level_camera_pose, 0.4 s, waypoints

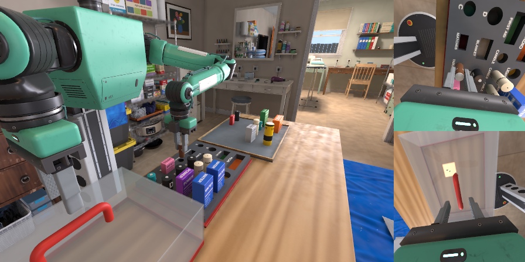R -203 199 225, 0 100 0, -85 0 53, 46. L -62 334 633, -1 100 1, 84 1 -55, 21. Camera 608, 0 39 92, 100 1 0
R449550306500600500415500553046 L484583408499600501584501445021

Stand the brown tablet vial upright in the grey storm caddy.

L483585407500600501584500446018
